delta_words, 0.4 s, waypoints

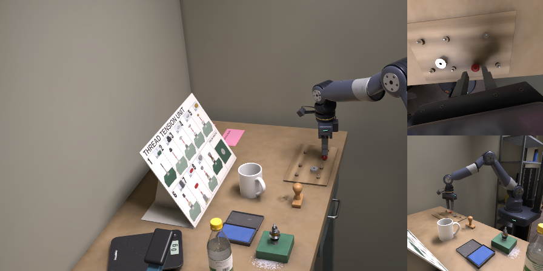R 326 1049 1684, 0 100 -1, 16 1 99, 33. Camera 1103, -5 49 87, 99 10 0

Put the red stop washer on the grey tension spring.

R left 1 down 27 away 1 tipaway 0
